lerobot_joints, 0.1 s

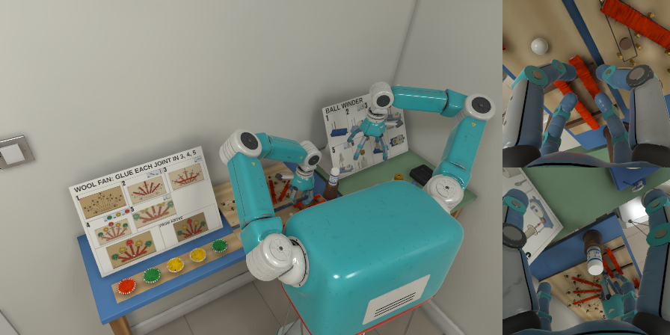R joints 112 81 -82 119 118 -92 -51, 378 -273 1019, -1 0 -100, -37 93 0, 126, tips 0 -73 123, 72 0 123, 0 72 123, -72 0 123. L joints 116 21 -100 95 -70 64 111, 394 -26 846, 3 2 -100, 92 39 4, 32, tips 0 22 123, 23 0 123, 0 -23 123, -22 0 123. Torso joints 337. Base. Camera -418 555 1834, 69 -32 -65, -41 -91 2
{"right_j1.pos": 112.1, "right_j2.pos": 81.1, "right_j3.pos": -82.1, "right_j4.pos": 118.5, "right_j5.pos": 118.2, "right_j6.pos": -92.4, "right_j7.pos": -50.9, "right_grip.pos": 100, "right_thumb_x.pos": 0.0, "right_thumb_y.pos": -72.5, "right_thumb_z.pos": 123.2, "right_index_x.pos": 72.4, "right_index_y.pos": 0.0, "right_index_z.pos": 123.3, "right_middle_x.pos": 0.0, "right_middle_y.pos": 72.4, "right_middle_z.pos": 123.3, "right_ring_x.pos": -72.4, "right_ring_y.pos": 0.0, "right_ring_z.pos": 123.3, "left_j1.pos": 115.6, "left_j2.pos": 21.4, "left_j3.pos": -100.5, "left_j4.pos": 94.7, "left_j5.pos": -70.4, "left_j6.pos": 63.8, "left_j7.pos": 111.3, "left_grip.pos": 25, "left_thumb_x.pos": 0.0, "left_thumb_y.pos": 22.4, "left_thumb_z.pos": 123.3, "left_index_x.pos": 22.6, "left_index_y.pos": 0.0, "left_index_z.pos": 123.0, "left_middle_x.pos": 0.0, "left_middle_y.pos": -22.6, "left_middle_z.pos": 123.2, "left_ring_x.pos": -22.5, "left_ring_y.pos": 0.0, "left_ring_z.pos": 123.3, "t1.pos": 337.1, "forward.pos": 0.0, "left.pos": 0.0, "turn_left.pos": 0.0}

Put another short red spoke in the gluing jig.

{"right_j1.pos": 112.1, "right_j2.pos": 81.1, "right_j3.pos": -82.1, "right_j4.pos": 118.5, "right_j5.pos": 118.1, "right_j6.pos": -92.4, "right_j7.pos": -50.9, "right_grip.pos": 100, "right_thumb_x.pos": 0.0, "right_thumb_y.pos": -72.5, "right_thumb_z.pos": 123.2, "right_index_x.pos": 72.3, "right_index_y.pos": 0.0, "right_index_z.pos": 123.3, "right_middle_x.pos": 0.0, "right_middle_y.pos": 72.3, "right_middle_z.pos": 123.3, "right_ring_x.pos": -72.3, "right_ring_y.pos": 0.0, "right_ring_z.pos": 123.3, "left_j1.pos": 117.5, "left_j2.pos": 19.5, "left_j3.pos": -101.5, "left_j4.pos": 95.7, "left_j5.pos": -68.3, "left_j6.pos": 61.6, "left_j7.pos": 129.1, "left_grip.pos": 25, "left_thumb_x.pos": 0.0, "left_thumb_y.pos": 22.1, "left_thumb_z.pos": 123.2, "left_index_x.pos": 21.9, "left_index_y.pos": 0.0, "left_index_z.pos": 122.9, "left_middle_x.pos": 0.0, "left_middle_y.pos": -22.7, "left_middle_z.pos": 123.1, "left_ring_x.pos": -22.6, "left_ring_y.pos": 0.0, "left_ring_z.pos": 123.3, "t1.pos": 337.2, "forward.pos": -0.1, "left.pos": 0.0, "turn_left.pos": 0.0}
